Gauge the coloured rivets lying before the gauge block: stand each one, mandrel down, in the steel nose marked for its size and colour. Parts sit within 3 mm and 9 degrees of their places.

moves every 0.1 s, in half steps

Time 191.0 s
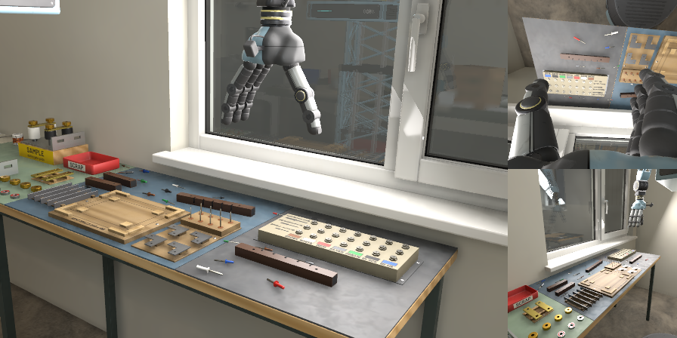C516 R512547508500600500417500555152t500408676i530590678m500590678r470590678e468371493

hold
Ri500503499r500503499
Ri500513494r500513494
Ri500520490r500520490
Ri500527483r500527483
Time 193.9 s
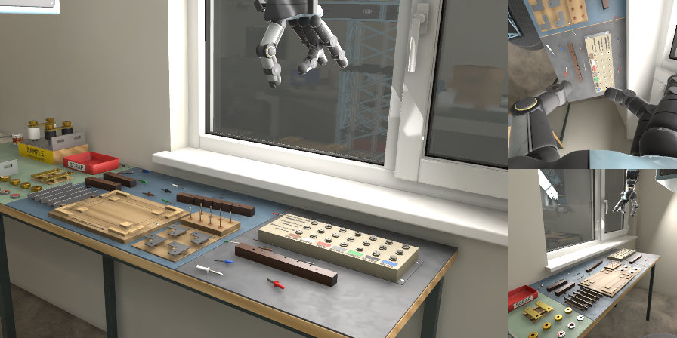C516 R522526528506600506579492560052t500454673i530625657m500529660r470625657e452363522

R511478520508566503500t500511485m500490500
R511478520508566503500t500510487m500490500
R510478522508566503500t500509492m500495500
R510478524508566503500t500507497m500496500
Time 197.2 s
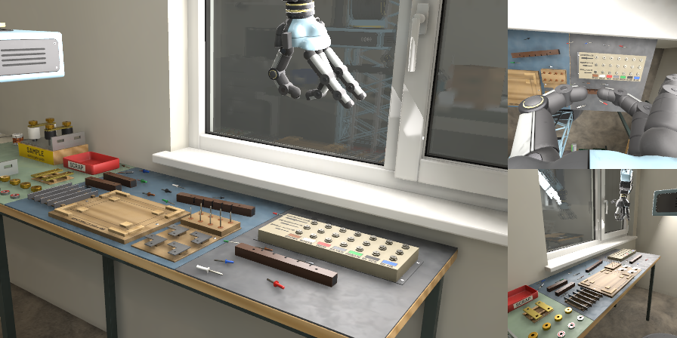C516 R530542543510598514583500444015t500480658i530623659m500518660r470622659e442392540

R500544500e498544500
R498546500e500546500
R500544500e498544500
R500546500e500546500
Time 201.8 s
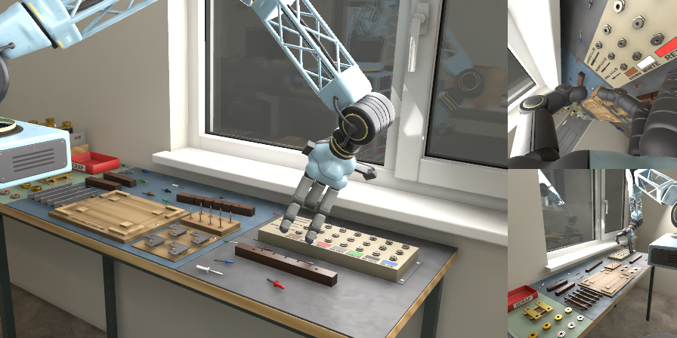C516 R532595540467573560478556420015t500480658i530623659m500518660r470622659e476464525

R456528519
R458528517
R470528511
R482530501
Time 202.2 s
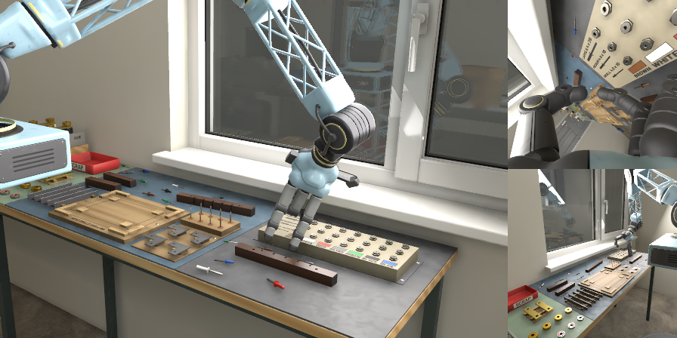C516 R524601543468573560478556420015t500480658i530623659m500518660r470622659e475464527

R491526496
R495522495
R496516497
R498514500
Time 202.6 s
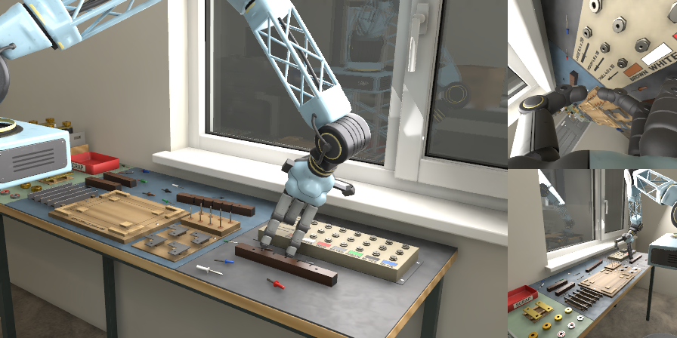C516 R523606542467573560478556420015t500480658i530623659m500518660r470622659e476466527

Ri500502498
hold
hold
Ri500503497
R498504500
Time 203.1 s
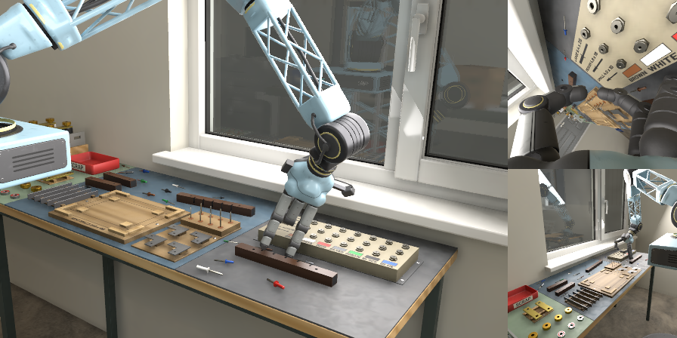C516 R523606542468575558478554419015t500480658i530622660m500518660r470622659e476466528

R498494500i500504496
R498476500
R512468490i500506494e497490491
R535476474i500505495e511508484
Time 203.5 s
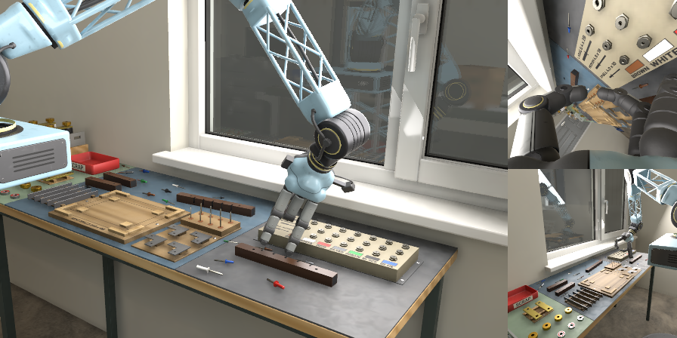C516 R523603542468574559479555420015t500480658i530622660m500518660r470622659e475464527

R542498469i500505496e522524482
R526514480
R505518497i500502498
R499514504
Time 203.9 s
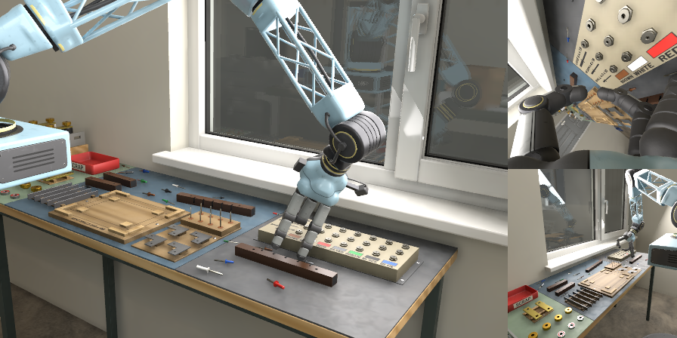C516 R529604538467573560479556420015t500480658i530626656m500518660r470622659e478468525

R507508495i500499501
R519502485
R526500478
R529500477
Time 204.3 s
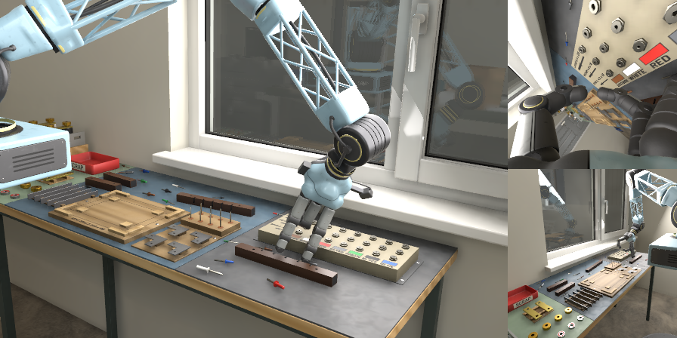C516 R532605535467573560478556420015t500480658i530625657m500518660r470622659e480470523

R526500478
R526500478
R526500478
R528500479
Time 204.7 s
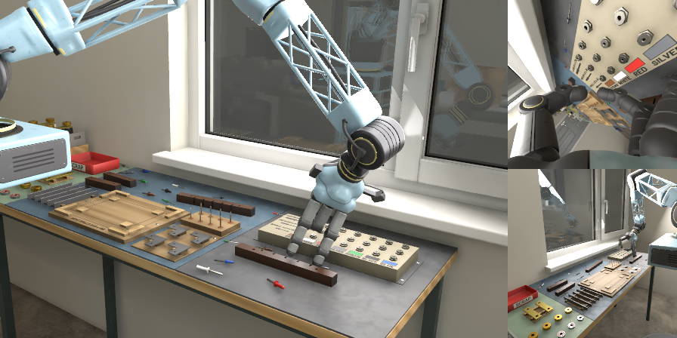C516 R537605531467573560478556420015t500480658i530624657m500518660r470622659e483473520

R526500480
R528500479
R521498483
R512496492
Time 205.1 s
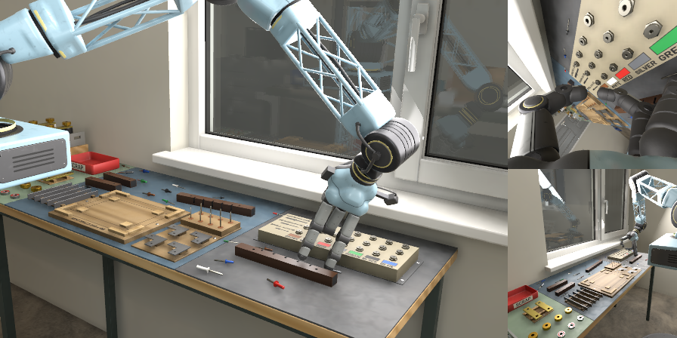C516 R543605527467573560478556420015t500480658i530624657m500518660r470622659e485476516

R504490499
R506482503
R508474503e495492507
R509470508
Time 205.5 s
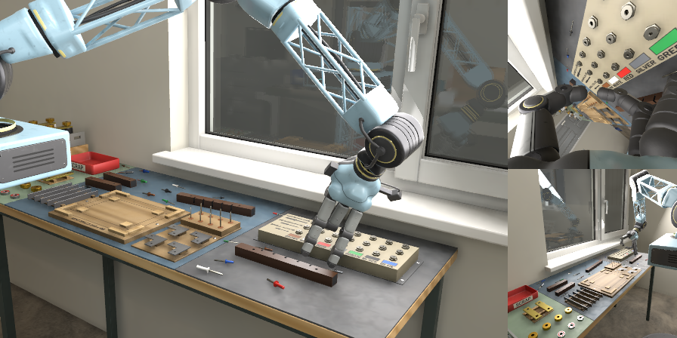C516 R544602527467573560478556420015t500480658i530624657m500518660r470622659e484475517

R510466510
R511464508
R509472506
hold
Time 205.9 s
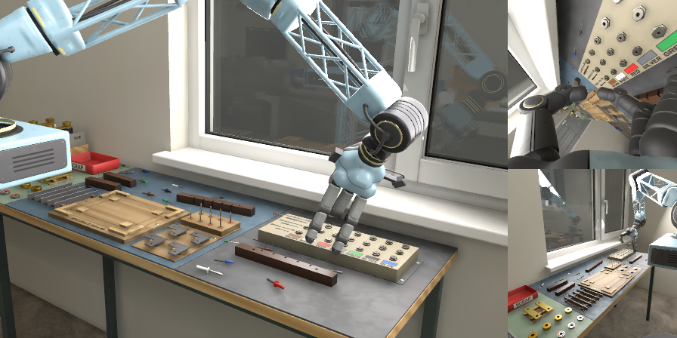C516 R546595529468573560479556420015t500480658i530624657m500518660r470622659e483472517

hold
R498500500
hold
R502498500
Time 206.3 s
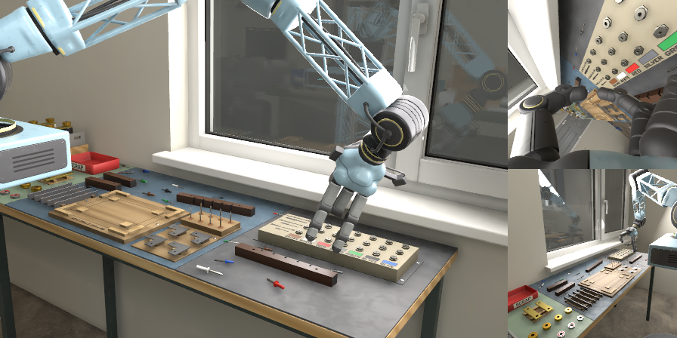C516 R546595529467573560479556420015t500480658i530624657m500518660r470622659e483472517

R510492500498510502500
R520484500494522501500
R537484496489534502500
R549492497485542503500
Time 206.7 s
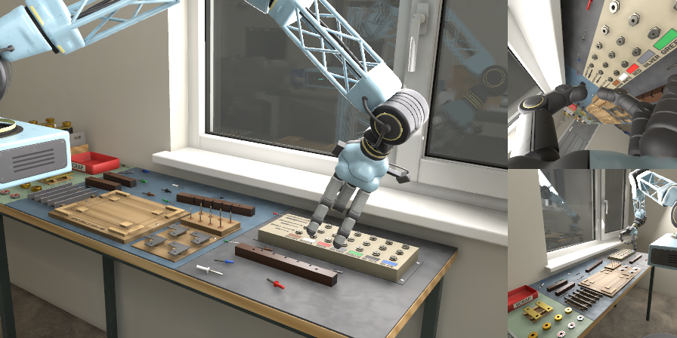C516 R550592529474575561467552421015t500480658i530624657m500518660r470622659e481470518

R560508492485552505500
R563518491485556505500
R553524489488554508500e501512518
R540528493490548508500
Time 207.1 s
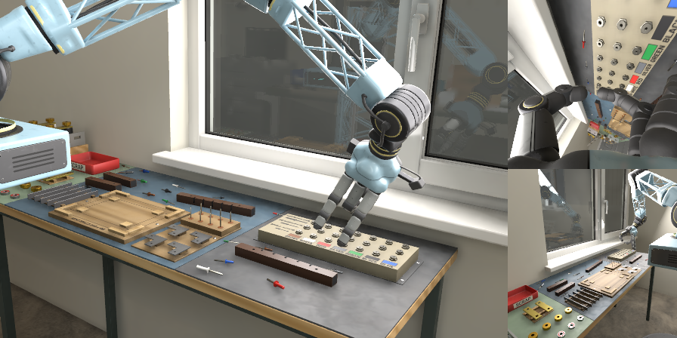C516 R563595527492580559438543434015t500480658i530624657m500518660r470622659e481471520

R521528496495538507500
R509524497497526506500
R500514498497514504500
hold
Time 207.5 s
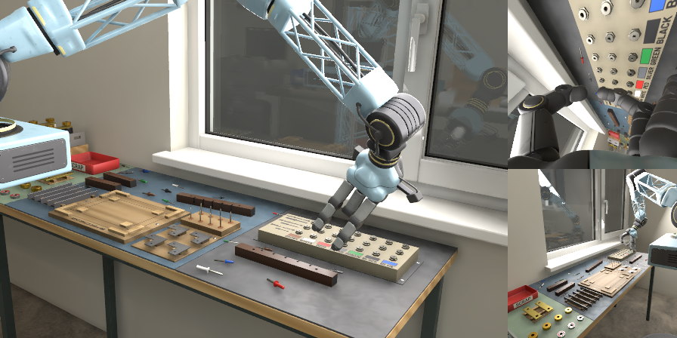C516 R566600526499582558425538446015t500480658i530624657m500518660r470622659e482472522

hold
hold
hold
R487512506
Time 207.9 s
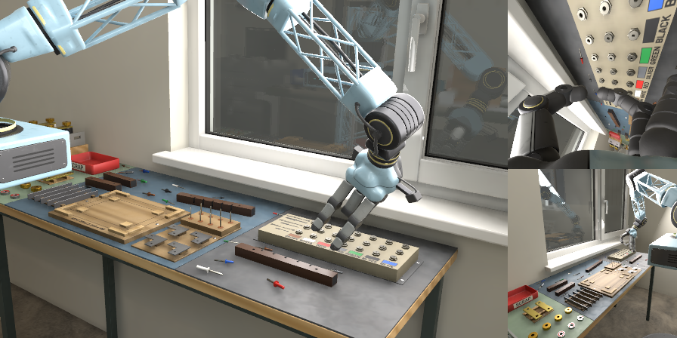C516 R566600526500582557424537447015t500480658i530624657m500518660r470622659e481472522

R474526510
R467534512
R467532512
R474530510
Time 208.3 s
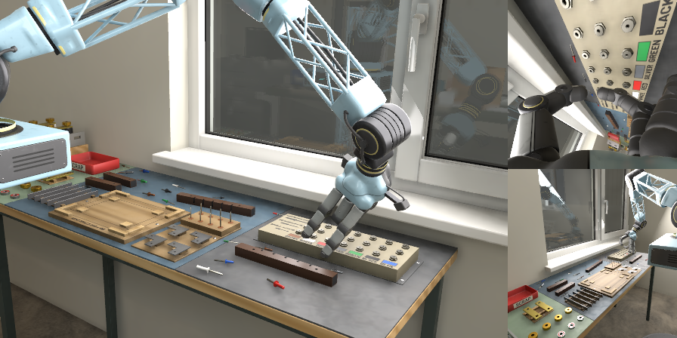C516 R560606529500582557424537447015t500480658i530624657m500518660r470622659e481472524

R479530504
R486526500
R490520498
R494514499
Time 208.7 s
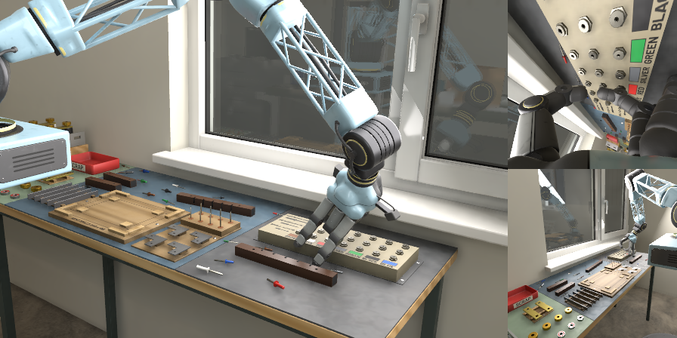C516 R557611529500582557424537447015t500480658i530624657m500518660r470622659e481474524

R496512501
hold
hold
hold
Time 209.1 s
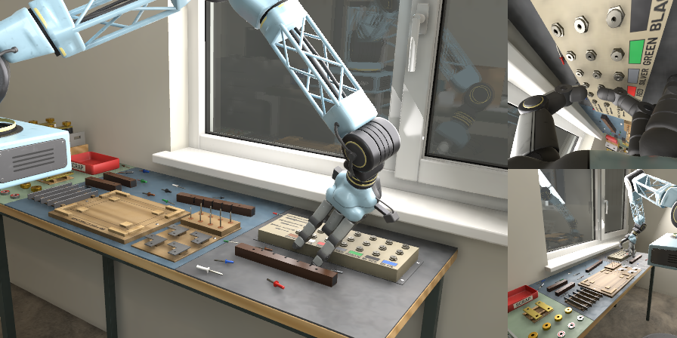C516 R556612529499583556424536446015t500480658i530625657m500518660r470622659e481474525

hold
R498486500e496492501
R503470496i500500499e492484499
R523470486e502496488
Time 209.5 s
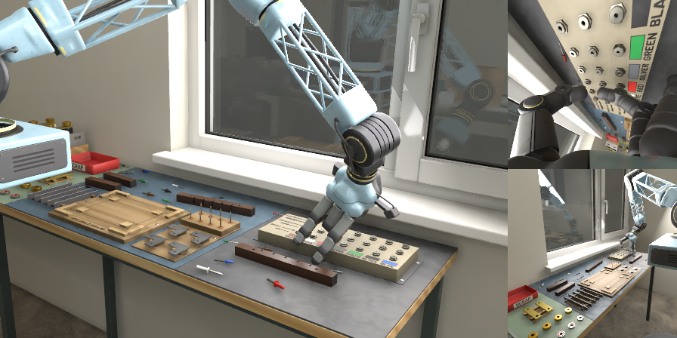C516 R557609529500582557424537446015t500480658i530624657m500518660r470622659e481473526

R541488475i500501499
R534510480
R516516493
R502514500
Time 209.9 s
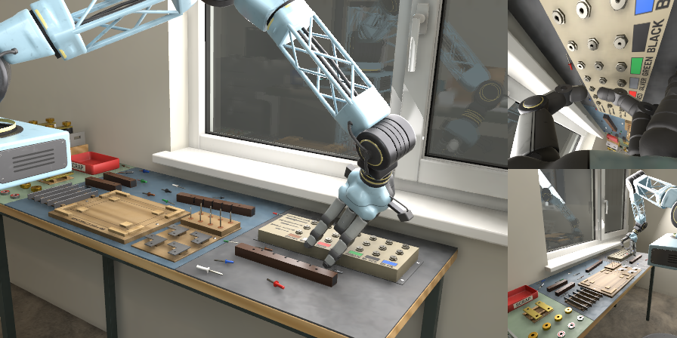C516 R562610526500582557424537446015t500480658i530625656m500518660r470622659e483476522

R502510498
R510506488
R520500477i500499501
R526500470
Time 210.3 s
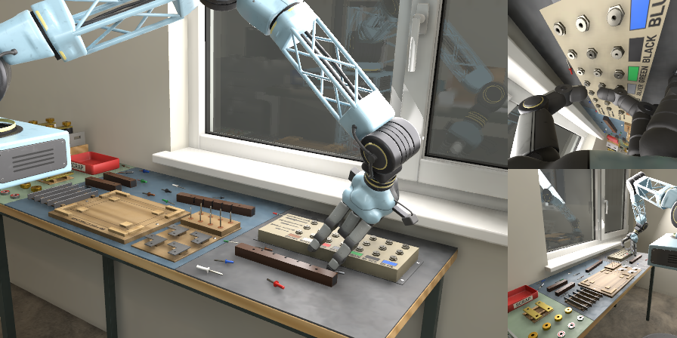C516 R564611523500582557424537447015t500480658i530625656m500518660r470622659e485478521

R525502472
R523502474
R523502474i500499501
R525500474
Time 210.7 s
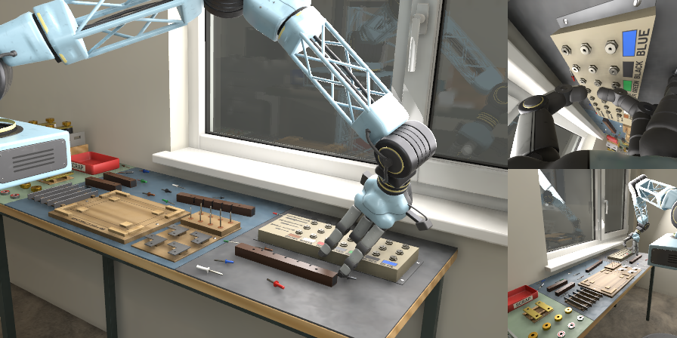C516 R570611517499582557424536446015t500480658i530625656m500518660r470622659e487482517

R525500474e513520482
R525500472e513522482
R523502476i500499501
R515498484
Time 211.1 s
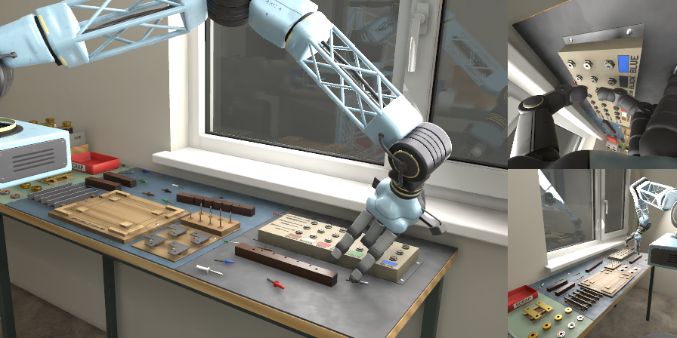C516 R575611512499582557424536446015t500480658i530625657m500518660r470622659e490486513

R507492495
R506486499
R510478500
R511470494
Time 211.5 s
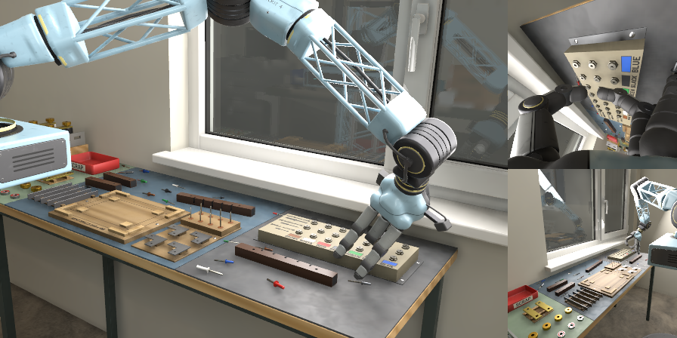C516 R576608512500582557424537447015t500480658i530624658m500518660r470622659e490485512

R508464489i500501499
R506462487
R506466489
R503478494
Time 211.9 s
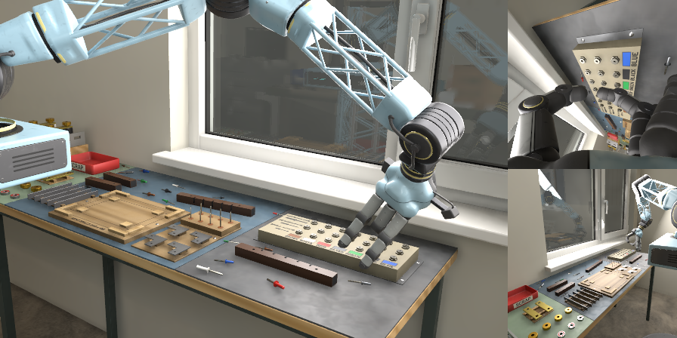C516 R578601509500582557424537447015t500480658i530625657m500518660r470622659e489482510

hold
hold
hold
R508512514
R515522529
